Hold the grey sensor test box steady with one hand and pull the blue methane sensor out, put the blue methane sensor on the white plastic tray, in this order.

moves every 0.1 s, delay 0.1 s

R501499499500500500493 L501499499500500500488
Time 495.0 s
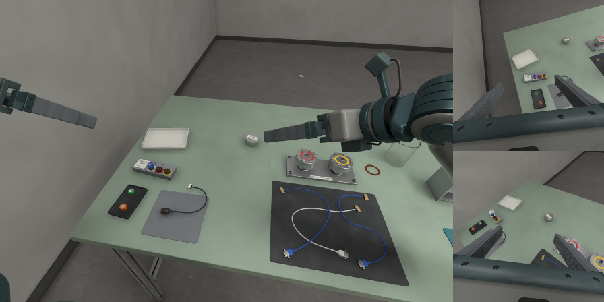C543 R538579349452563561587525543128e630592289 L419564346524575561594499465128e343522244

R494502501501498500500 L503503501499501501500
R483507505501496500493 L506510504498502501488
R468515510502492499500 L509520509497504502500
R455521514504489498494 L512529513495506503487
R447526516504487498500 L514534516494508505500
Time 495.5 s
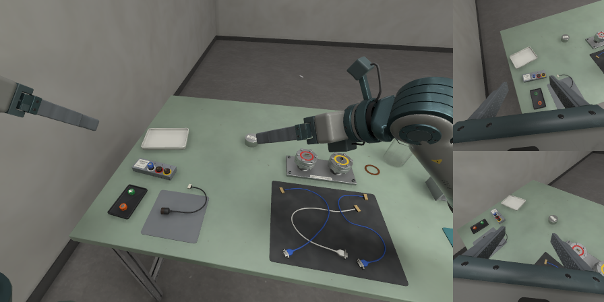C543 R531582352449563559584523549108e627594291 L420568348525577559593499462091e342523249

R444527516505486499493 L515536517494508505487
R444527516505486499500 L515536517494508505500
R444528515505486499493 L515536516494508505488
R444528514505486498500 L514536516494509505500
R444529514505485498493 L513536516493509505487
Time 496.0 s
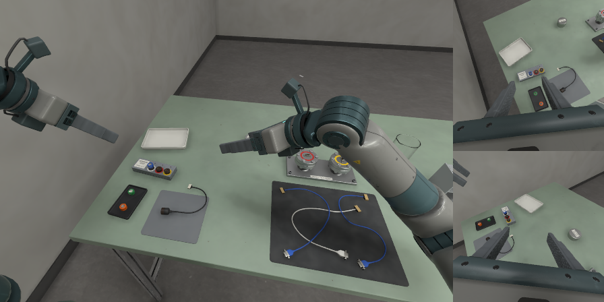C543 R503596360438561550571517568094e608604298 L427587357525585546586502449065e343538275

R444530513505485498500 L513536517493509505500
R444530513505485499493 L513537517493508505487
R445531513506485499500 L513537517494508505500
R445531513506485499500 L512536516493509506500
R446532512506485499500 L511536517493509506500
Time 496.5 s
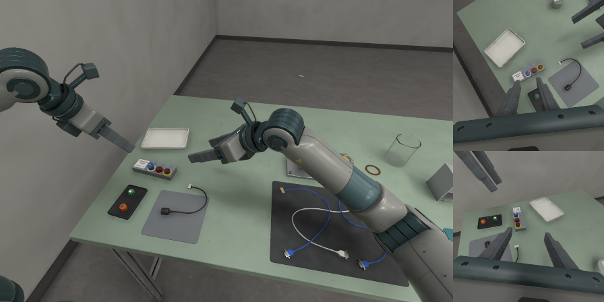C543 R478610366429559539554509584080e592608303 L433603365524591533578502438040e349562295

R446532511505485498500 L510536518493509506500
R450532511505486498500 L509535517493509505500
R454529510505487498500 L508531515494508505500
R463524507504489499500 L506524512495506504500
R472517505503492499500 L505518508497505504500
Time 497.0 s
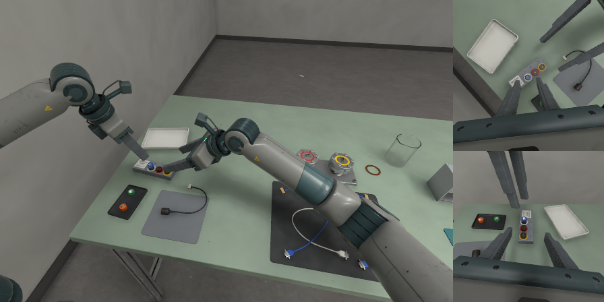C544 R458623371424559528536502593080e578609306 L436617372521596520570500429040e358575306

R483510503502495500500 L503511505
hold
L501500500500501500500
hold
R501499499 L501498499500500500500
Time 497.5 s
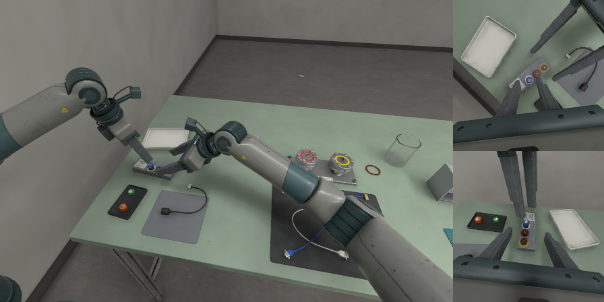C544 R452627372423559524530500595080e571608308 L437622374519597517567500426040e361579310

L501499499
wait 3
R501498497 L501498498
L501497498
R501498498
hold
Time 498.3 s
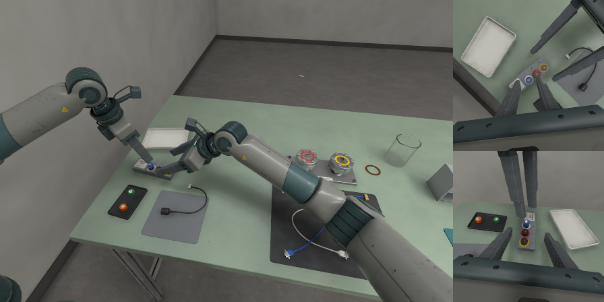C544 R452627372423559525530500595080e572608308 L437621374519597517567500426040e361579310

hold
R498505500500499500496 L502503499500500500492
R495511501500499500492 L502508500500499500500
R492519502 L503513500
R490522503500500500496 L502516501
R490521503 L502517500
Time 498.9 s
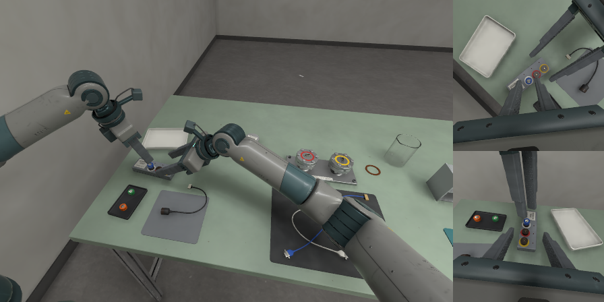C544 R450631373423559524529500596068e569610307 L438625374519597518568500427032e362581310

R491517502 L502517500
R494511501501500500500 L502514500
R496507500501500500462 L502511500
L501508499
L501505499
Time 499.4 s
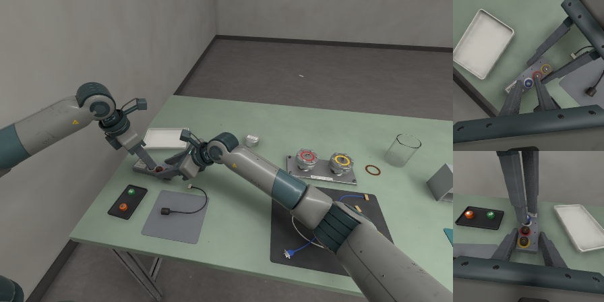C544 R447638374423559524529500596049e565611306 L438632375519597517568500427032e362584309

hold
hold
hold
R500506499 L500499500500500500495
R500510499 L499499500500500500468
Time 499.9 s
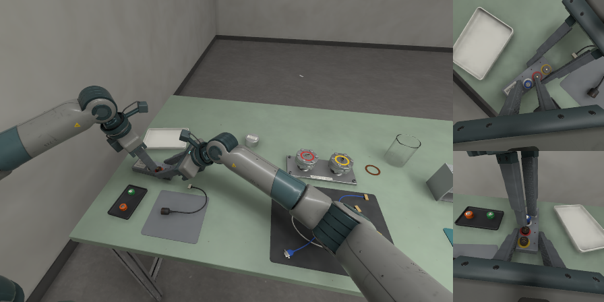C543 R447638374423559524529500596049e565611306 L438633375519597518568500427031e362584309

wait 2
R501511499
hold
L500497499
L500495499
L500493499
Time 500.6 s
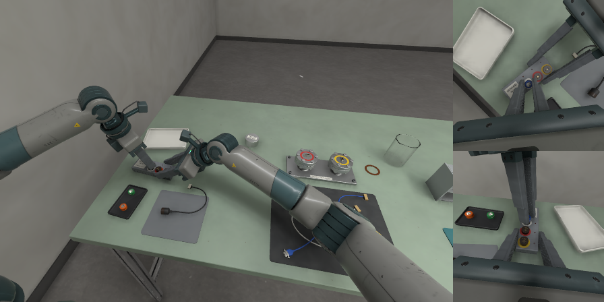C543 R446638375422558524529500596049e565612307 L438633375519597518568500427017e362584309

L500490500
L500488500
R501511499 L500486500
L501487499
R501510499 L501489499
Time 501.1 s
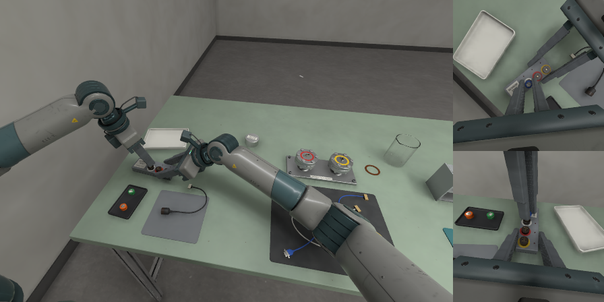C543 R446638375422557524529500596049e565612307 L438629375519597518568500427018e362583310

R501505499 L501488499
R501500499 L500489500
R501499499 L500492500
hold
hold
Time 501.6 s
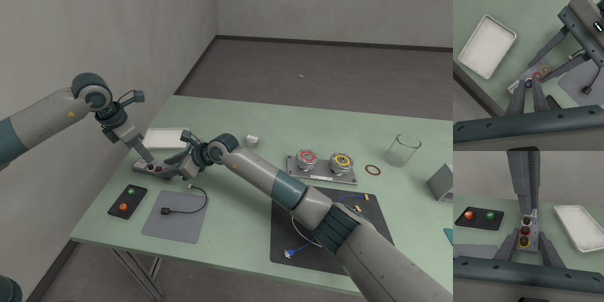C544 R447637374422557524529500596049e566612306 L438625375519597517568500427017e362581311

L501498498
hold
R501500498500500499526 L501498500
R501499499 L502494510
R501497499 L503489522
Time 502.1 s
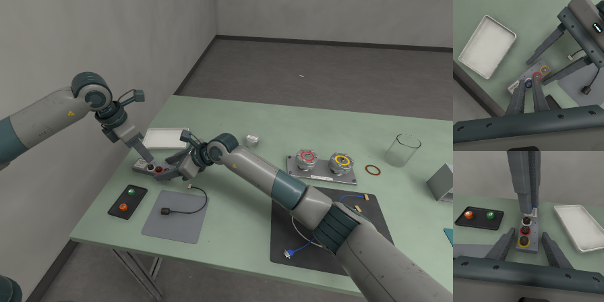C544 R447638374422558524529500596075e566612306 L438624376519597517568500427017e363582311

R503491498 L504486538
R506484497 L505487551501501501500
R509474496 L506492560
R511467496 L506500562501501501500
R512462495 L506512560501501501500
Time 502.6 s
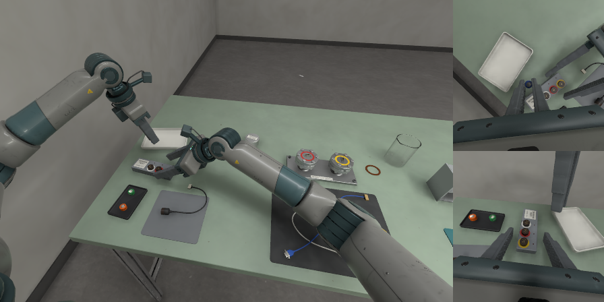C544 R449630373423559524530500596075e569609308 L440621398519597516567499426017e376584325

R512461495 L505522555
R512464495 L504531543502501501500
R512469495 L503535530
R511476495 L502532517502501500500
R510483495 L500525508
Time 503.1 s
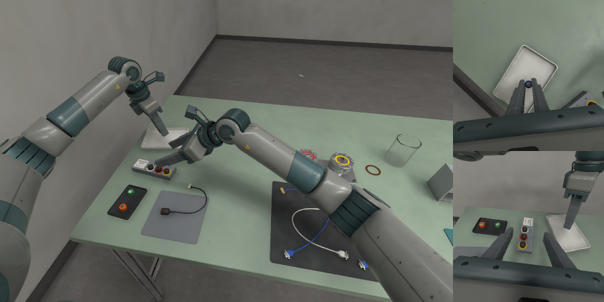C544 R454616372423559524530500596075e574602310 L442633416519597516566500425017e388588333

R507491496 L500517502
L500510500
hold
hold
hold
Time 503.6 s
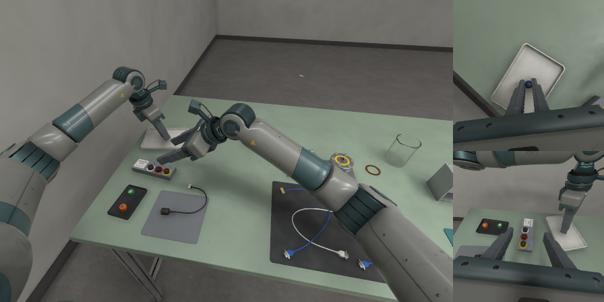C544 R456614371423559524529500596075e575601311 L442638417520597517565500424017e388590332

hold
L500500499500500500523
hold
hold
hold
L501497498500500500503
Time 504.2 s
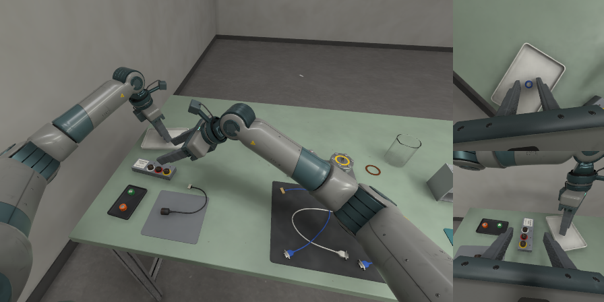C544 R456614371423559524529500596075e575601311 L441638417520597517565500424040e388590332

L500493498
L500487498500500500503
L499478498
L499469497500500500503
L498459496
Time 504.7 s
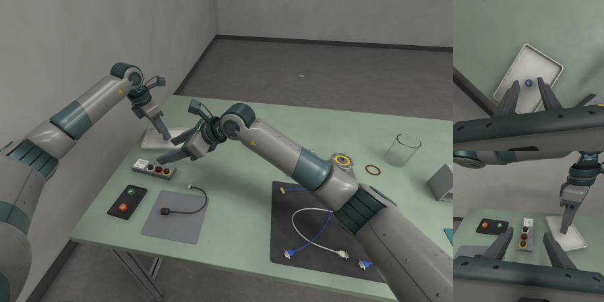C544 R456614371423559524529500596075e576601311 L441632417520597517566500424049e388587333

L498455495
L497455495
L497460495
L497468496
L498476497
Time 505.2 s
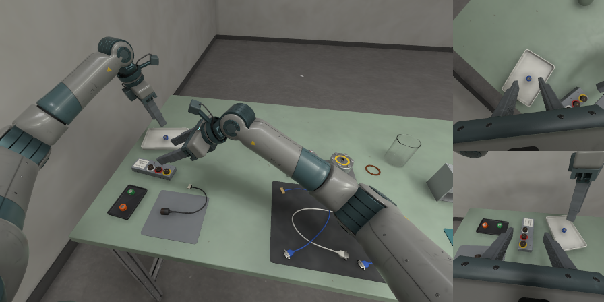C544 R456614371423559524529500596075e576602311 L439614415520597517566500424049e386580335

L499486497
L500493498
hold
hold
hold
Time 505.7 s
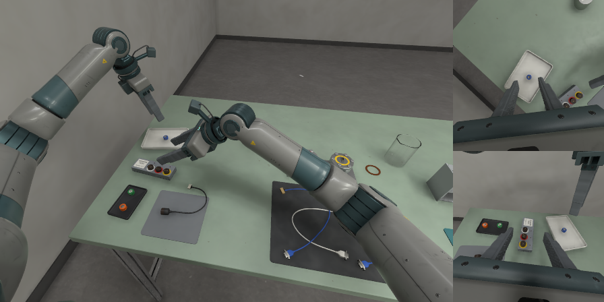C544 R456614371423559524529500596075e576602311 L439611415520597517565500424049e386578335

hold
hold
hold
hold
hold
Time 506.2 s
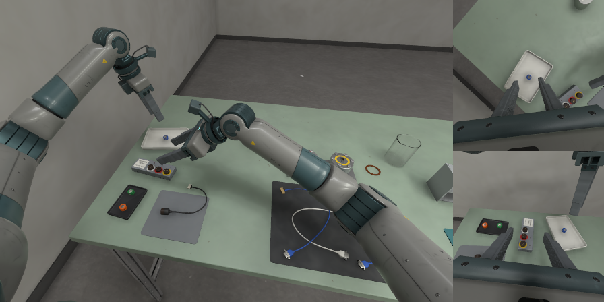C544 R456614371423559524529500596075e576601311 L439611415520597517565500424049e386578335

done
